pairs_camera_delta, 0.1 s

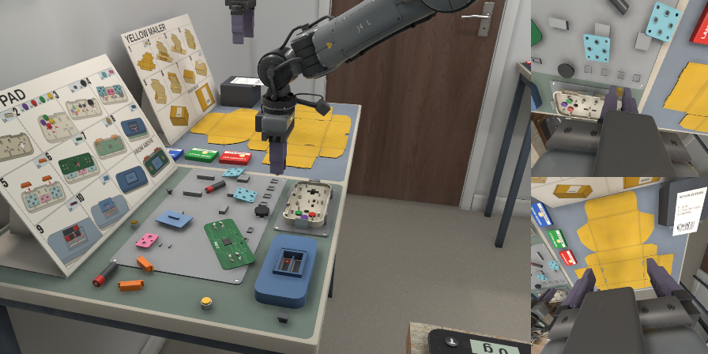R -60 -387 1242, 0 89 45, 24 -44 87, 94. L 27 -24 963, 0 89 45, 24 -43 87, 13. Base. Camera 470, 0 -89 -45

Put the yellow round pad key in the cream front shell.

R: position x=+0 y=+0 z=+0 | L: position x=+18 y=+15 z=-33 grip=-3
